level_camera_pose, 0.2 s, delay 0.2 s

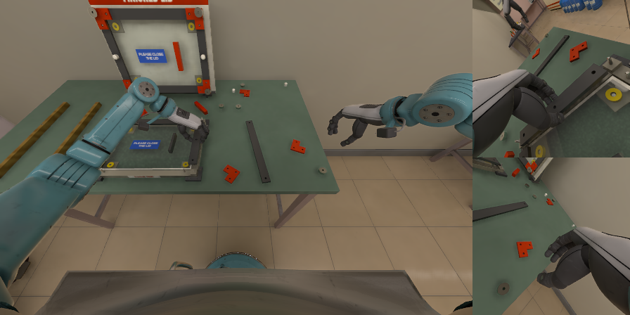R 319 363 333, 0 100 1, -31 -1 95, 34, tips 15 22 125, 24 71 125, 6 71 125. L -153 453 402, 3 100 4, -100 3 0, 25, tips 15 -27 124, 23 -67 125, 7 -67 125. Base. Head 0 55. Camera 501, 0 82 57, 100 0 0
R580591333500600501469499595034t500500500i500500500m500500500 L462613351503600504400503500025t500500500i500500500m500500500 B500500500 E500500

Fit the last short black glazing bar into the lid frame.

L462615351503600504400503501010t501489497i500505499m499505498 E501500
